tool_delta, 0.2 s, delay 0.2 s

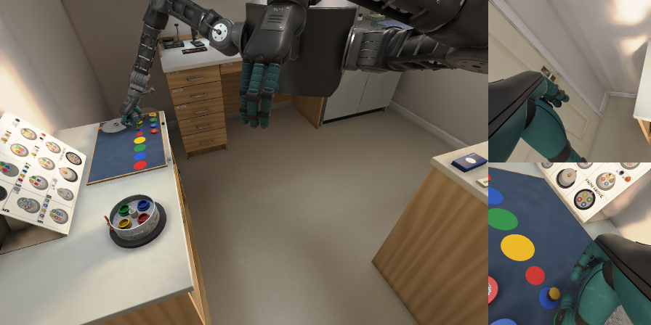R -562 640 1016, -2 100 -1, -67 -2 -75, 12, tips 17 28 106, 18 67 108, 6 43 75, -10 40 66. L 23 199 378, 0 100 0, 42 0 91, 96, tips 15 12 123, 21 -106 124, 4 -106 125, -13 -107 122. Base. Camera 1537, -3 67 75, 100 4 0

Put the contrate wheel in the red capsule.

R507497518500500500501t500500500i500500500m500500500r500500500 L500500500 B500500500
